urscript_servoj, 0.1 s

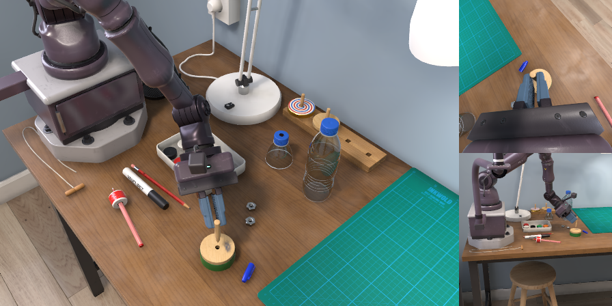R joints 18 53 31 123 44 -54 149, 438 5 89, 68 -29 -68, -41 -91 -2, 9. Camera 800 -269 691, -54 46 -70, 65 76 0
servoj([0.3143, 0.9209, 0.5432, 2.1393, 0.7732, -0.9484, 2.6023])
rq_move(232)

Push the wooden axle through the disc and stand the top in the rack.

servoj([0.3005, 0.9352, 0.5300, 2.1506, 0.7261, -1.0016, 2.6191])
rq_move(255)
